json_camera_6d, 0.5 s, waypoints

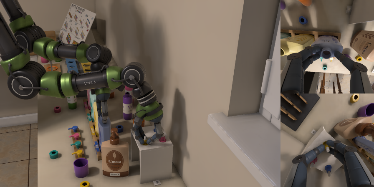R 18 155 1129, -11 86 50, -89 -31 34, 4, tips 0 -15 144, 12 7 146, -12 7 146. L -140 87 1275, -2 88 47, 23 46 -86, 37, tips 0 27 145, 12 -26 146, -12 -26 146. Base. Camera 812, 0 -89 -45
{"right": {"position": [0.018, 0.155, 1.129], "rotation": [-0.444, 0.406, -0.799, -0.889, -0.310, 0.337], "gripper": 0.004, "thumb": [0.000, -0.015, 0.144], "index": [0.012, 0.007, 0.146], "middle": [-0.012, 0.007, 0.146]}, "left": {"position": [-0.140, 0.087, 1.275], "rotation": [0.972, -0.094, 0.214, 0.233, 0.463, -0.856], "gripper": 0.037, "thumb": [0.000, 0.027, 0.145], "index": [0.012, -0.026, 0.146], "middle": [-0.012, -0.026, 0.146]}, "base": [0.000, 0.000, 0.000]}

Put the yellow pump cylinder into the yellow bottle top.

{"right": {"position": [0.018, 0.156, 1.130], "rotation": [-0.444, 0.406, -0.799, -0.889, -0.311, 0.336], "gripper": 0.000, "thumb": [0.000, -0.010, 0.143], "index": [0.012, 0.002, 0.144], "middle": [-0.012, 0.001, 0.143]}, "left": {"position": [-0.140, 0.038, 1.272], "rotation": [0.963, -0.109, 0.246, 0.268, 0.459, -0.847], "gripper": 0.037, "thumb": [0.000, 0.027, 0.145], "index": [0.012, -0.026, 0.146], "middle": [-0.012, -0.026, 0.146]}, "base": [0.000, 0.000, 0.000]}
